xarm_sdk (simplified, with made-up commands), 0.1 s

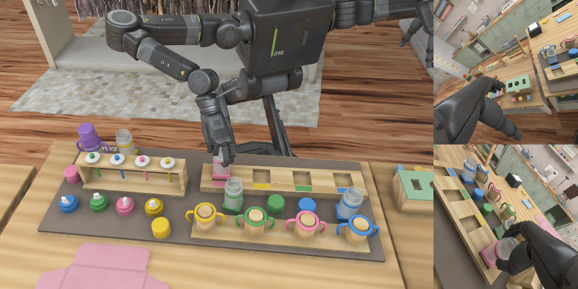R 385 -343 128, 1 -1 -100, 100 9 1, 44, tips 15 18 124, 24 76 125, 6 78 125, -10 43 56, -22 42 51. L 373 244 351, 0 0 -100, -100 0 0, 96, tips 15 12 123, 21 -106 124, 4 -106 125, -13 -107 122, -28 -104 102. Base. Camera 1028 -556 855, -67 20 -71, 30 95 -1
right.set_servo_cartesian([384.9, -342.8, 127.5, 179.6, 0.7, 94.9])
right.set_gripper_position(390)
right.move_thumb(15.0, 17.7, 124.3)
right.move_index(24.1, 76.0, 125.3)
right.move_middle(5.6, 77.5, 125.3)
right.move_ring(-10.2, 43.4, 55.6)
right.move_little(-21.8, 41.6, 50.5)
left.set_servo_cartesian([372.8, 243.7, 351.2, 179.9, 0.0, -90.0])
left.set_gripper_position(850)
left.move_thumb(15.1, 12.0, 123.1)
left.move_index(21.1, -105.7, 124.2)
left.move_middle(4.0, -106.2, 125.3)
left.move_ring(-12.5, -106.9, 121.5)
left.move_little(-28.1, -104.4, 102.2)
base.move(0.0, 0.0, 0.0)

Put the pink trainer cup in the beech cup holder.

right.set_servo_cartesian([384.4, -342.1, 122.8, 179.1, 1.3, 95.3])
right.set_gripper_position(259)
right.move_thumb(17.1, 42.8, 118.3)
right.move_index(22.1, 65.0, 123.3)
right.move_middle(6.6, 64.6, 121.4)
right.move_ring(-10.3, 43.7, 55.4)
right.move_little(-21.4, 41.6, 50.5)
left.set_servo_cartesian([372.9, 243.7, 351.1, 179.8, 0.0, -90.0])
